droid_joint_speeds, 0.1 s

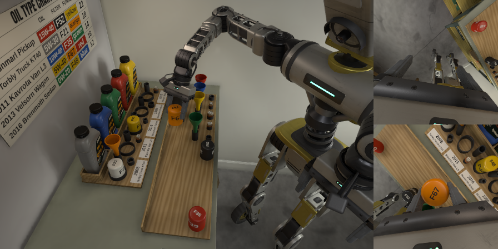R joints 79 93 -90 124 -97 61 6, 371 -357 192, 31 15 -94, 43 -90 0, 55. L joints 107 59 -82 124 -69 103 -112, 333 216 354, 0 0 -100, 0 -100 0, 110. Torso joints 482. Base. Camera 690 278 812, -36 -62 -69, -86 50 0

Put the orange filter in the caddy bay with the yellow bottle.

[0.18, 0.36, -0.02, -0.27, -0.02, 0.12, 0.59, 0.59, 0.02, -0.01, 0.01, -0.01, 0.02, 0.02, 0.01, 0.00, -0.009, 0.000, 0.000, 0.00]
